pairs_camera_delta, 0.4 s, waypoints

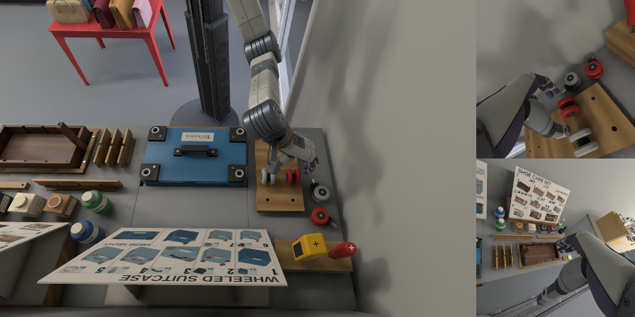R -433 -376 498, -1 49 87, -63 67 -38, 96, tips 15 -12 123, 21 106 124, 4 106 125, -13 107 122, -28 104 102. L 157 27 681, -1 48 88, -100 -3 0, 65, tips 15 -4 125, 24 -84 125, 7 -84 125, -10 -40 66, -21 -39 59. Base. Camera 723, 1 -49 -87

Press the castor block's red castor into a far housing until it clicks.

R: position x=-1 y=+0 z=+0 | L: position x=+12 y=+4 z=+4 rotation rx=-0.1 ry=+0.0 rz=-0.5 grip=-22 thumb thumb_x=+0 thumb_y=-11 thumb_z=+0 index index_x=-1 index_y=+7 index_z=+0 middle middle_x=+0 middle_y=+7 middle_z=+0 ring ring_x=+0 ring_y=+0 ring_z=-1 little little_x=+0 little_y=+0 little_z=-1 | base forward=+0 left=+0 turn_left=+0.0
